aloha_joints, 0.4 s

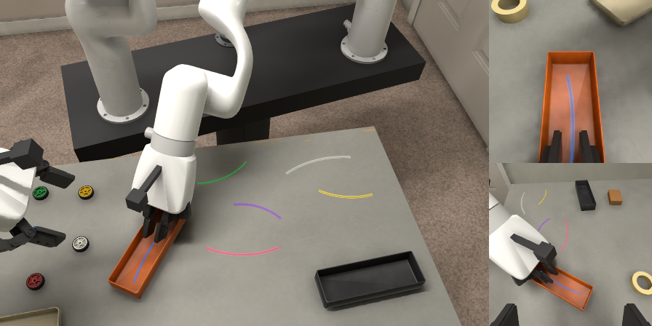R joints -18 7 -19 111 44 87 -126, 499 -448 223, 17 71 -68, 97 -24 0, 89. L joints 91 63 -44 77 51 22 -8, 466 -327 45, 45 -41 -80, -68 -74 0, 16. Camera 905 -312 782, -57 20 -80, 33 95 0
[1.589, 1.091, -0.763, 1.342, 0.895, 0.378, -0.137, 0.18, -0.314, 0.117, -0.333, 1.936, 0.774, 1.527, -2.196, 0.99]

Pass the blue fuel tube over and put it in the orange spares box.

[1.714, 0.934, -0.870, 1.486, 0.859, 0.442, -0.135, 0.18, -0.314, 0.117, -0.333, 1.936, 0.774, 1.527, -2.195, 0.99]
